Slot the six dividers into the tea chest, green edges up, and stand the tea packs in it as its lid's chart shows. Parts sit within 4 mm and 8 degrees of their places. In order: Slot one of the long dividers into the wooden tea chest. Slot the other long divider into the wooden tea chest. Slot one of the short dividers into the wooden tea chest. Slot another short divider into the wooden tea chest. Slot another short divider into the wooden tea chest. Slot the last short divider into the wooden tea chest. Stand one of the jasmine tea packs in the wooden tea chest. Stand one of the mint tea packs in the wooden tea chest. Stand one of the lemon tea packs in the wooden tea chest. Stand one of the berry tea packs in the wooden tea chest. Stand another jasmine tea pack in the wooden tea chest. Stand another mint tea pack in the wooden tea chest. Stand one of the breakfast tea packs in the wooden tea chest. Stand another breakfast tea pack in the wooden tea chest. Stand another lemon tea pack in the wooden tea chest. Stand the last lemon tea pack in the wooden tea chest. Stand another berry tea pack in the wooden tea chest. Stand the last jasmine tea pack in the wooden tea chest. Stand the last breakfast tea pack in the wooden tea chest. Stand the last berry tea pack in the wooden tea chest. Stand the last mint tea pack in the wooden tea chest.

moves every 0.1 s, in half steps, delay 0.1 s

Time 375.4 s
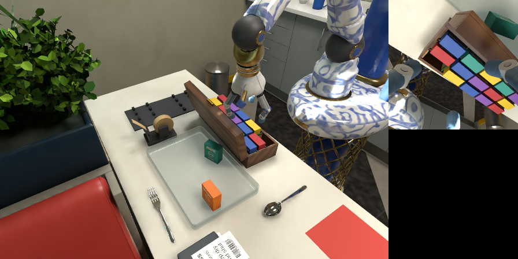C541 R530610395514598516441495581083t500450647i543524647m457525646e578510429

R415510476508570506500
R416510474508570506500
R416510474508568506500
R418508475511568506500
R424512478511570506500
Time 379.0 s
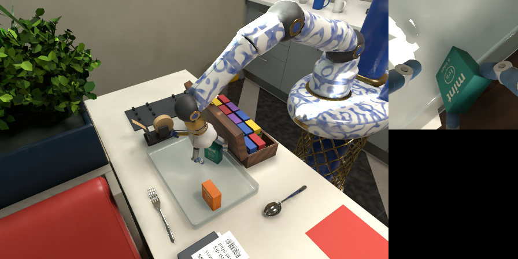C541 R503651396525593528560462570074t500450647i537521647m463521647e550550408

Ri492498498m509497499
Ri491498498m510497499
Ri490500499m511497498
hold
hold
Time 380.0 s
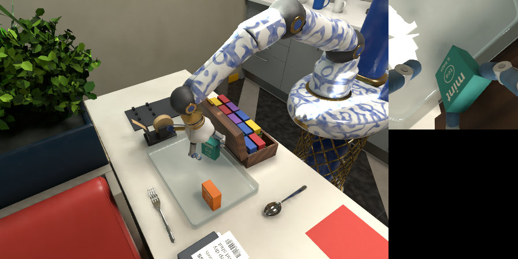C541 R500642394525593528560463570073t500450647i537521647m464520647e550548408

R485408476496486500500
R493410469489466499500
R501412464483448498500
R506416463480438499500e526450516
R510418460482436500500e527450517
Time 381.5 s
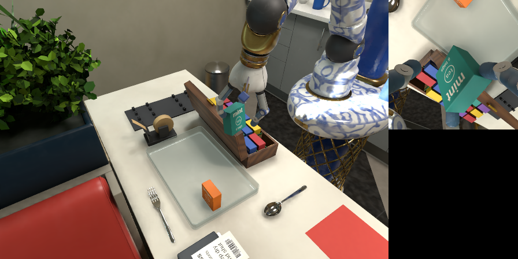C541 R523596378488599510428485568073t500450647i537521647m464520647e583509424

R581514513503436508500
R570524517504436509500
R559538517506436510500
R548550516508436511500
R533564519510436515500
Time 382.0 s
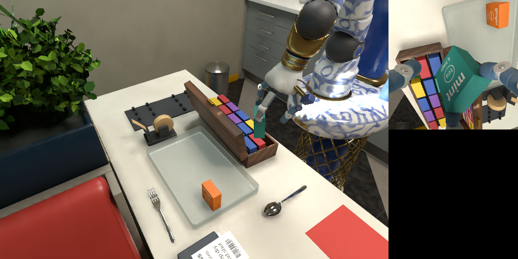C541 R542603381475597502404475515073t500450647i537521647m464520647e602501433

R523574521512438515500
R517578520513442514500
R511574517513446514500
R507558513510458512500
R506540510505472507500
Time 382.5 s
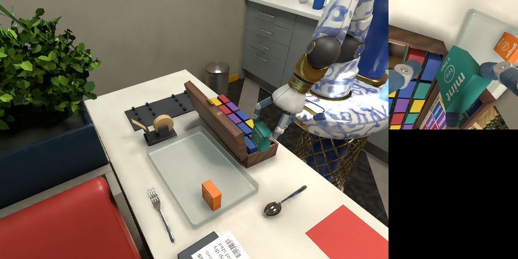C541 R547622386463593496415464461073t500450647i537521647m464520647e601501432

R503520506503488504500
hold
hold
R500500500500500500500
hold
hold
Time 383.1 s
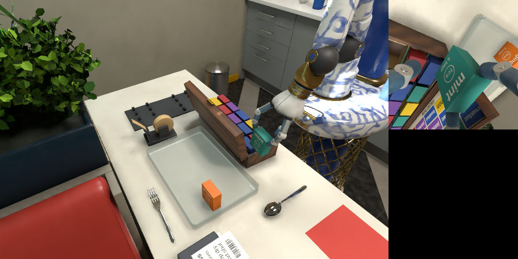C541 R547626387461592495420463453073t500450647i537521647m464520647e599502429

hold
B493497500
B482491500
R503496504 B471484500
B463479499
B460478499
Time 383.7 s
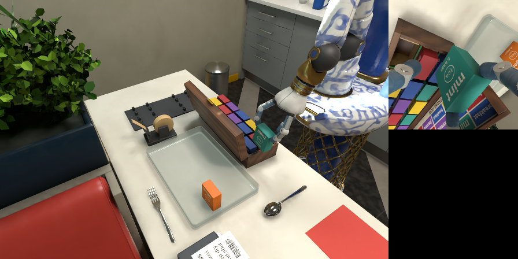C541 R552626393461592495420463453073t500450647i537521647m464520647e603502436

B462479499
B468482500
B477488500
hold
hold
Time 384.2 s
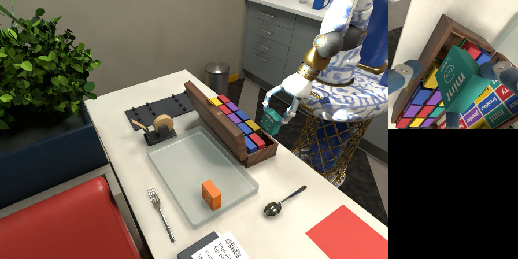C541 R562625411461592494420463453073t500450647i537521647m464520647e613502453

hold
hold
hold
hold
hold
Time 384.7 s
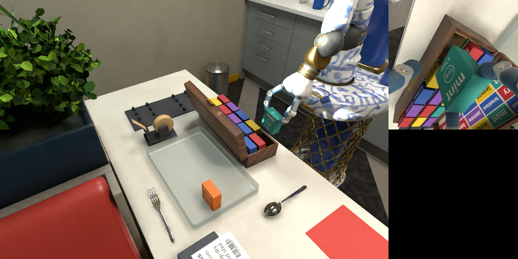C541 R562626411461592495420463453073t500450647i537521647m464520647e614502454

hold
R498504499
R495508497502500501500
R494508495
R496508495501502503500
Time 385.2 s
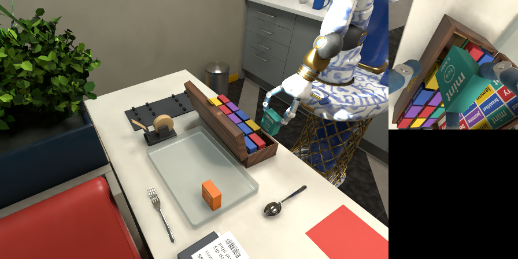C541 R561627411461592495420463453073t500450647i537521647m464520647e613502453

R495508497501502503500
R495510497
R495510497502500501500
R496508495
R496508495501500503500
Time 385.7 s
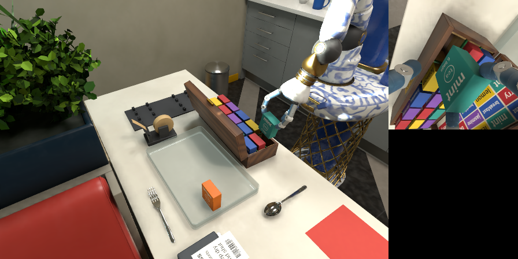C541 R560629410459591497420463453073t500450647i537521647m464520647e610504450

R495510497
R496520498502502501500
R498530499
R501530498
R502524501
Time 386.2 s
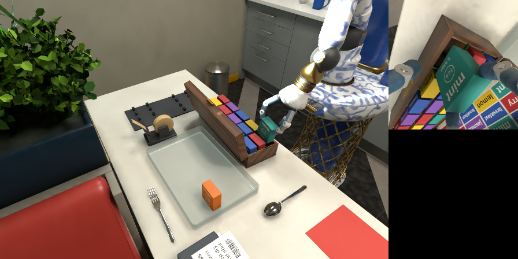C541 R559635409458591498420462454073t500450647i537521647m464520647e606506445

R504518497
R504514493
R501510494498500499500
R499510502496500498500
R496514507490498497500
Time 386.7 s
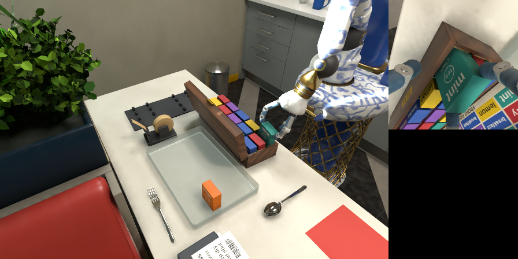C541 R559639408459591497420462454073t500450647i537521647m464520647e604509441

R495520509488498496500
R496526512488500494500
R496528512489500492500
R498522508492500494500
R500514504495500497500
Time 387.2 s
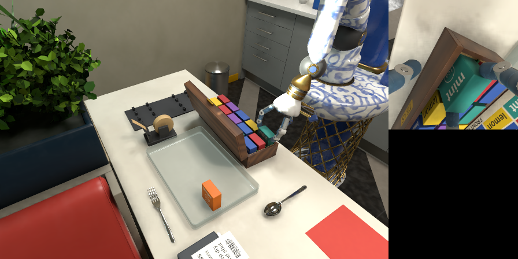C541 R559645411464592488418462457073t500450647i537521647m464519647e598511442

hold
R500500500498500499500
R500498500
hold
Ri506504500m492504500
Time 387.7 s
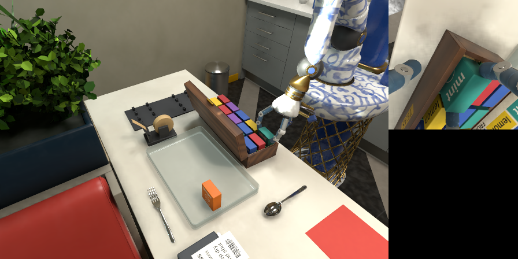C541 R559646411464593487417462458073t500450647i537521647m464519647e595512443

R500500500i510506500m488507500
Ri512507500m487508500
Ri506503500m488507499
Ri499499500m500501500
Ri496498500m505498500
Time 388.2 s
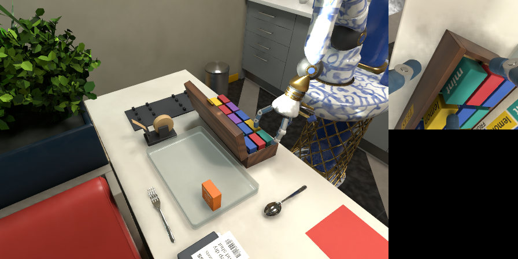C541 R559646411464593487417462458091t500450647i547527647m450528647e595512443

Ri496498500m507497500
hold
hold
hold
R500492500i500501500m499500500
R500484500m499500500
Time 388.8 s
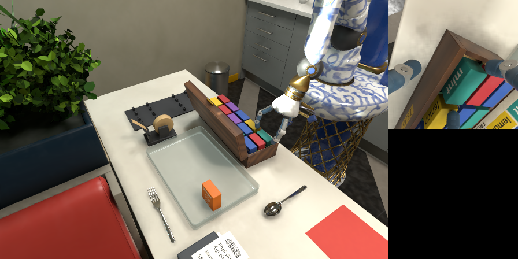C541 R559646411464593487418462458083t500451647i543525647m457525647e595512443

R500474500
R499468502i501500500
R498466504502500496500
R495466502503500495500
R491466495503500495500
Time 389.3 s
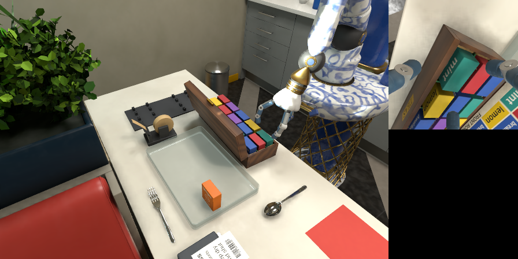C541 R559640411465593487417463458084t500450647i543525647m456525647e603507445

R488466498504500493500
R481458501506500485500e480494555
R478450500508500477500e479496552
R477448497510498472500
R472442497511498470500
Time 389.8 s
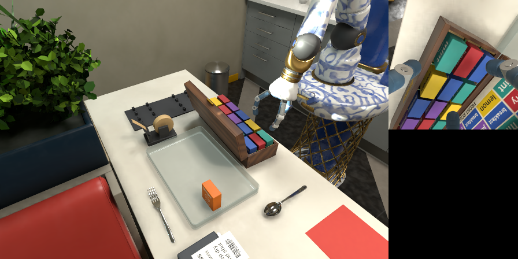C541 R555629411475596491414474457084t500450647i543525647m456525647e603505455

R470438498510500467500
R474446498508500472500
R480462499506498480500
R489480499506500489500
hold
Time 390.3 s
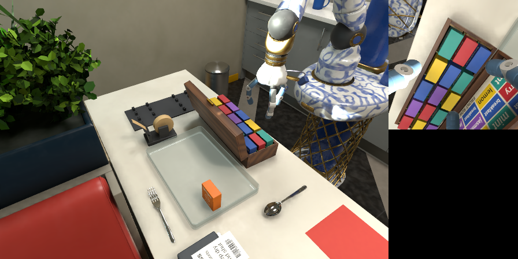C541 R549615410498600499411498455084t500450647i543525647m456525647e596507460

hold
hold
Rt500503500i498499500m503499500
Rt500505500i496498500m505498500
Rt500505500
Rt500505500i496498500m504498500
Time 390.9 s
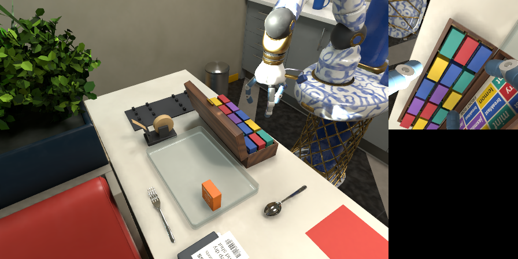C541 R548614410500600500411500455080t500453647i542524647m458524647e595507460

Rt500505500i496497500m504497500
Rt500505500i496497500m504497500
Rt500505500i496497500m504497500
Rt500505500i495498500m505498500
Rt500506500i495498500m505498500
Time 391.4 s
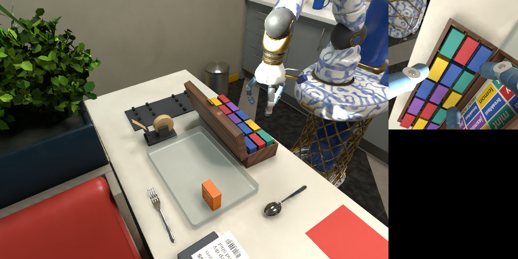C541 R548614410500600500411500455066t500460647i537521647m464520647e595507460

Rt500506500i495498500m505498500
Rt500506500i495497500m505497500
Rt500506500i495497500m504497500
Rt500506500i495497500m504497500
Rt500506500i495497500m505497500
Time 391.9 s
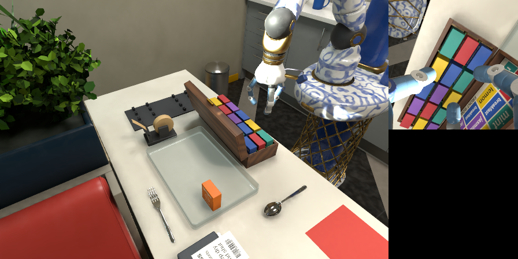C541 R548614410500600500411500455049t500470647i529517647m471517647e595507460

Rt500506500i495497500m505497500
Rt500506500i495497500m505497500
Rt500506500i495497500m505497500
Rt500506500i495497500m505497500
Rt500506500i495497500m505497500
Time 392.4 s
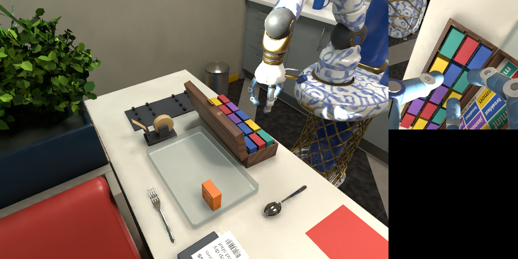C541 R548614410500600500411500455032t500479647i522513647m478513647e595507460

Rt500506500i495497500m505497500
Rt500506500i495497500m505497500
Rt500506500i495497500m505497500
Rt500506500i495497500m505497500
Rt500506500i495497500m505497500
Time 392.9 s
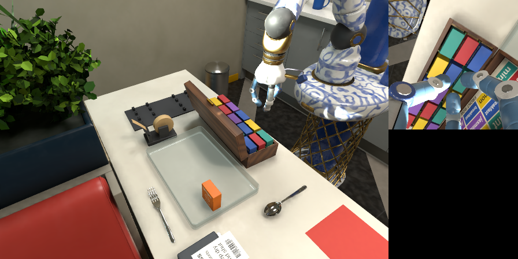C541 R548614410500600500411500455015t500488647i515509647m485509647e595507460

Rt500506500i495497500m505497500
Ri495497499m505497499
R501502503i495497499m505497499
R497512510i495497499m505497499
R493524519t500501499i495497499m505497499
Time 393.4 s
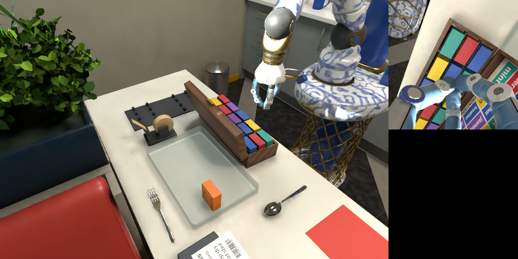C541 R548615411500600500411500455001t500495648i509506647m491505647e595507460

R488542532t500503498i496498498m504498498
R487558543t500505497i495497497m505497497
R485568551
R482570552499498502500m505497497
R486562544
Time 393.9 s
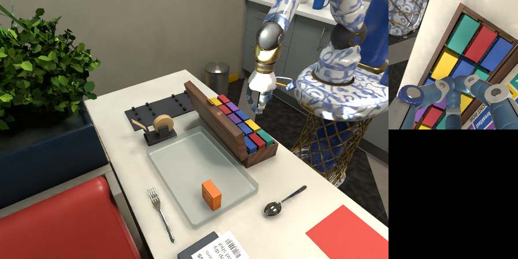C541 R545627420501600500411501455000t500495647i507505647m492505647e589510462

R490550533
R494538520
R498532508
R501528503
R500524500
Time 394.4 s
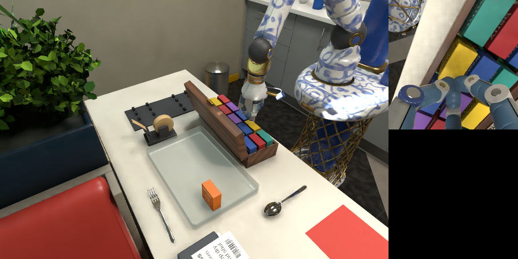C541 R543640427500600500411500454000t500495647i507505647m493505647e582515462

R500516500m504498497
Rt500504498
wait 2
Ri496498497
R500500500
R500502500
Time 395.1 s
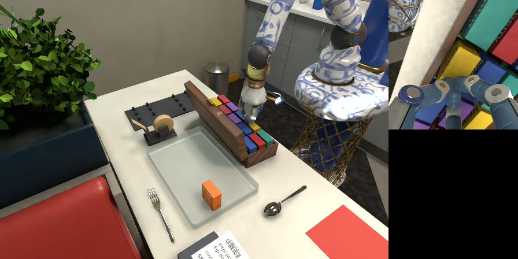C541 R543643427500600500411500454000t500495647i507505647m492505646e580517461

R499504502t500503498
R499504502
R500504500
hold
R500500500t500511493i486492491m514492491
Rt500519488i477486482m523486482
Rt500523484i473483477m527484477
Rt500522485
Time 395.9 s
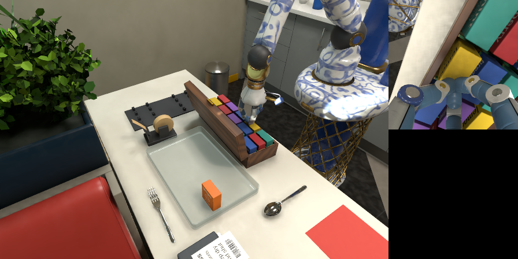C541 R543644427500600500411500454000t500496646i505505645m494505645e580517461

Rm526484478
Rt500522485m526483478
Ri475484478m526484478
R501500498t500517489i479487484m521487484
R502500496t500511493i487492491m513492491
Rt500504498i495497497m505497497
R503500499t500501499i499499499m501499499
R504502497t500501499m502499499
R502502496t500508495i490494493m510494493
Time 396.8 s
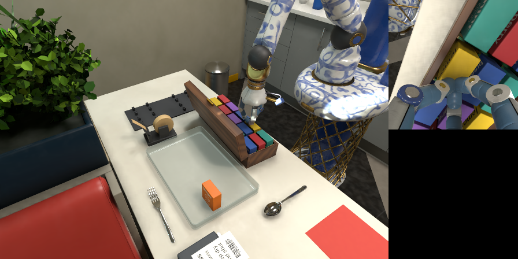C541 R543644427500600500411500454000t500495646i507506646m493505646e580517461

Rt500517489i480488484m521488484
Rt500522485i474484478m527484478
Rm526484479
Rt500521486i475484479
Rt500499502i501499502m499499502
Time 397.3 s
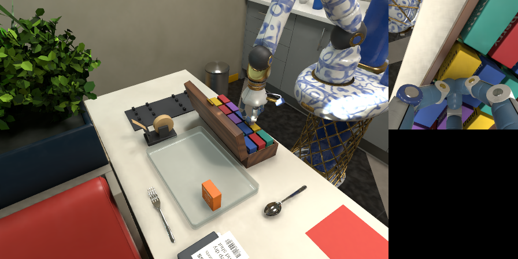C541 R544644426500600500411500454000t500496645i505505645m495505645e580517460

R501500498i500498502m500498502
Rt500500501i499497501m502497501
R502502496t500503498i497497498m503497498
Rt500513493i485490490m515490490
Rt500522486i475485480m525485480
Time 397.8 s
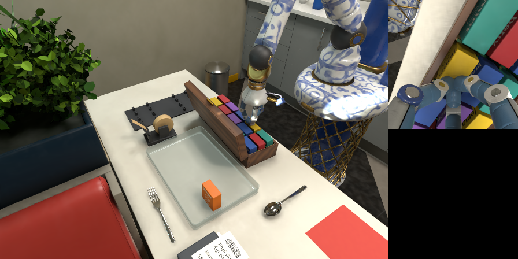C541 R544644426500600500411500454000t500494647i507505647m493504647e580517460

Rt500525484i472483476m528483476
hold
hold
R500498500
R500496500
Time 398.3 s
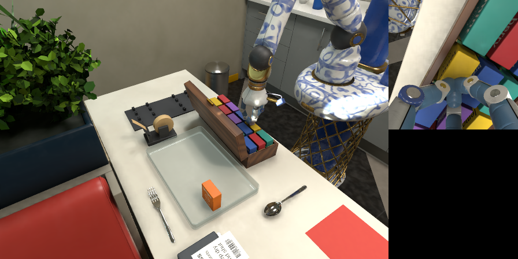C541 R544644426500600500411500454000t500496646i505505646m495504646e580517460

R500492500
R500488500
R495482497
R488478494
R464478486
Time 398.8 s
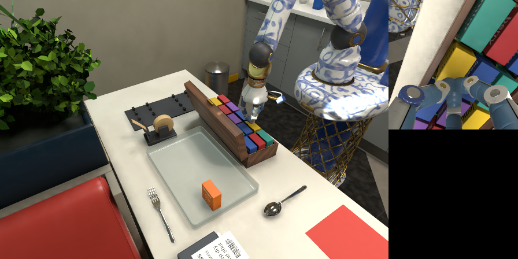C541 R543641425500600500411500454000t500496646i505505646m495504646e581516461

R442484477
R433500472t500518489i479487484m521486484
R438516472500502500500t500511494i487492491m513492491
R457526482t500504498i496497497m505497497
R478526491t500502498i498498498m503498498
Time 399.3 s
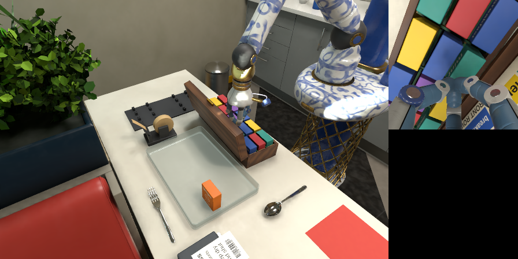C541 R529641419501600500411501455000t500495647i506505646m494505647e575522459

R491514495m503498498
Ri497498498
R502500501
hold
R500500500
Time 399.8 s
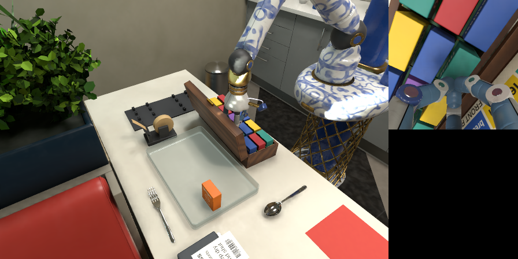C541 R527644419500600500411500455000t500494646i507505646m493505647e572525457

R500502500
hold
R500502500
R500504500
hold
R500500500t500506497i494496496m506496496
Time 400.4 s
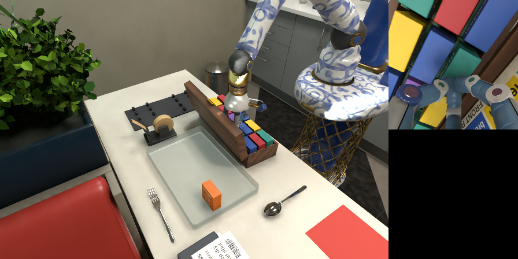C541 R527644419500600500411500455000t500494646i507505646m493505647e572525457

Rt500514492i483490488m517490488
Rt500522486i474484479m526485479
Rt500523485i473484478m527484477
Ri474484478
hold
Rt500523485i474483478m527483477
Rt500518489i479487484m522486483
R501500498t500512493i486491490m514491490
R502500496t500505497i494496496m506496496
R502502496t500502499i498499499m502499499
Rt500502499
R501502498t500509495i489493493m511493493
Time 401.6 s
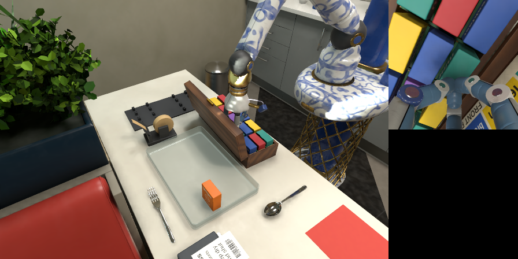C541 R527644418500600500411500455000t500495646i506505646m494505646e572525457

R501502498t500517489i479487484m521487484
Rt500523484i473483477m527483476
Rm527484477
Rt500522485
R500500500i474484478m526484478
R500496500t500512491i483489486m518489486
R500488500t500487500i506502498m494502498
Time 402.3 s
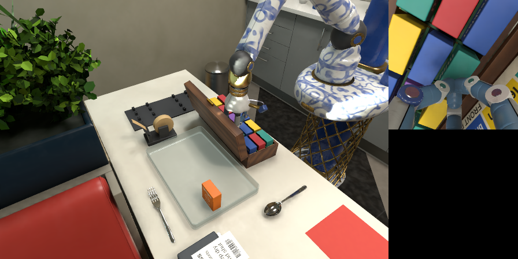C541 R527644418500600500411500455000t500496645i505505645m495505645e572525456

R500476500t500470501i525513501m475513501
R503466499t500467502i531517502m469517502
R513454496
R525442491t500487500
R544432485
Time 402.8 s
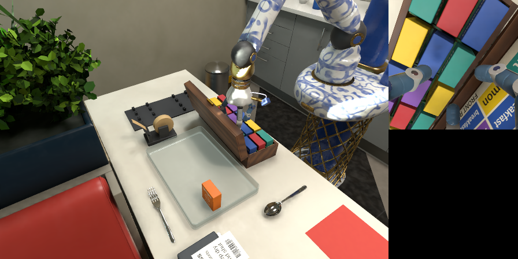C541 R529636417500600500411500455062t500462647i534519646m466519647e575521458

R561428478
R569430475m499501500
R566434478501498498500t500499500
R552448482
R538464488
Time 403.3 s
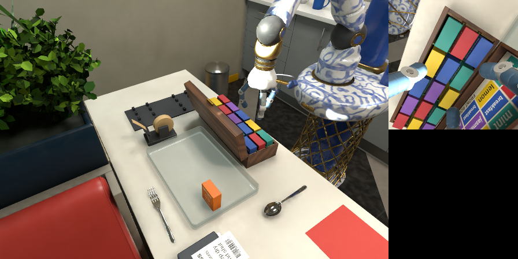C541 R545618412499600500411499454069t500457647i537521646m463521647e592510458

R520480492
R508492497501500498500
hold
hold
hold
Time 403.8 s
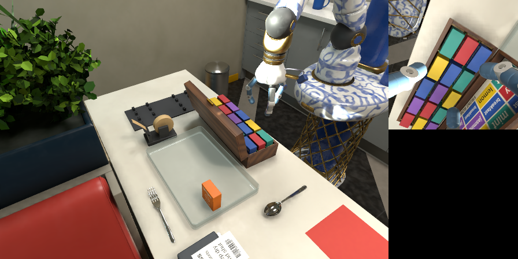C541 R549614410500600500411500454070t500457647i537521646m463521647e597507459

hold
hold
hold
hold
hold
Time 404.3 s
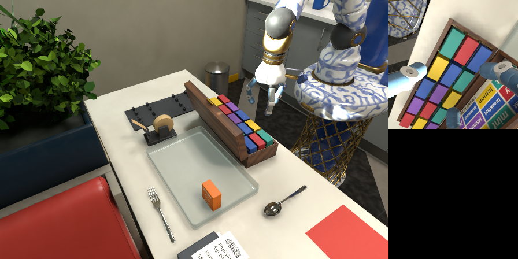C541 R548614410500600500411500454070t500457647i537521646m463521647e596507459

hold
